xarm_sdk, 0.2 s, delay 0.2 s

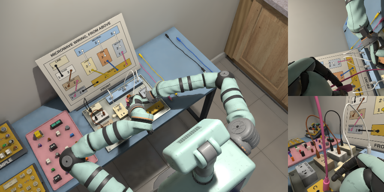R 487 9 60, -42 71 -57, 87 50 -2, 12, tips 13 22 104, 13 57 105, 5 37 62. L 447 37 286, 55 34 -76, -58 81 -7, 2, tips 14 -29 104, 14 -48 105, 6 -38 53. Base. Camera -34 226 1289, 42 -23 -88, -58 -81 -6
right.set_servo_cartesian([487.5, 8.6, 60.0, -178.3, -55.3, 118.6])
right.set_gripper_position(128)
right.move_thumb(12.9, 21.9, 104.3)
right.move_index(13.3, 56.6, 105.1)
right.move_middle(5.4, 36.8, 61.9)
left.set_servo_cartesian([447.0, 36.8, 285.6, -175.0, 40.1, -140.9])
left.set_gripper_position(19)
left.move_thumb(14.1, -28.8, 104.4)
left.move_index(14.1, -48.2, 105.5)
left.move_middle(5.7, -38.2, 53.0)
base.move(0.0, 0.0, 0.0)

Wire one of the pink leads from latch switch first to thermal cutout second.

right.set_servo_cartesian([483.8, 15.7, 60.9, -178.1, -57.0, 118.4])
right.set_gripper_position(127)
right.move_thumb(12.9, 22.0, 104.3)
right.move_index(13.0, 57.0, 105.2)
right.move_middle(5.4, 36.9, 61.3)
left.set_servo_cartesian([447.0, 37.1, 285.6, -175.0, 40.1, -140.9])
left.set_gripper_position(0)
left.move_thumb(14.8, -38.7, 101.4)
left.move_index(15.0, -37.9, 101.9)
left.move_middle(5.6, -38.2, 52.9)
base.move(-0.1, -0.1, 0.0)
